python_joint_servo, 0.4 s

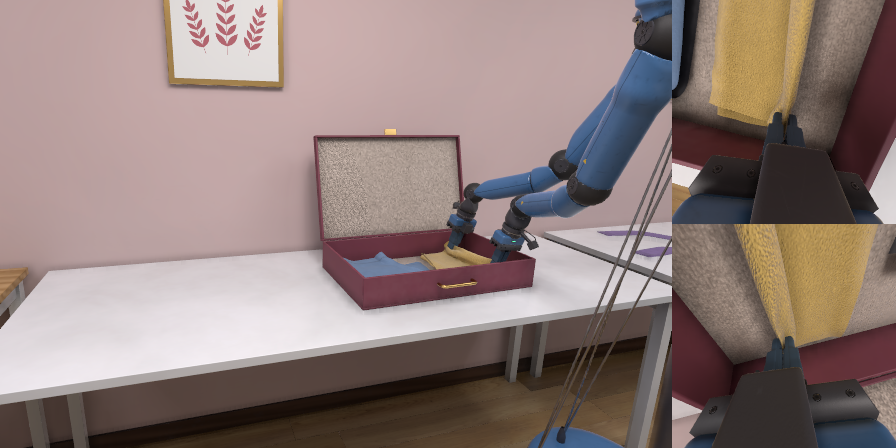R joints 10 25 48 1 -56 -152, 617 -303 65, 29 -3 -96, 59 79 15, 5. L joints -53 20 55 -13 -64 20, 423 -159 65, 29 -4 -96, -59 -79 -14, 8. Torso joints 837. Base. Camera 135 1349 566, 51 -83 -25, -85 -53 2
right.servo_j([0.167, 0.438, 0.830, 0.019, -0.972, -2.653])
right.gripper.move(0.005)
left.servo_j([-0.919, 0.354, 0.965, -0.230, -1.113, 0.340])
left.gripper.move(0.008)
torso.move(0.837)
base.move(0.000, 0.000, 0.000)

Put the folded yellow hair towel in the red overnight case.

right.servo_j([0.193, 0.466, 0.712, 0.065, -0.882, -2.701])
right.gripper.move(0.004)
left.servo_j([-0.941, 0.412, 0.804, -0.260, -1.039, 0.392])
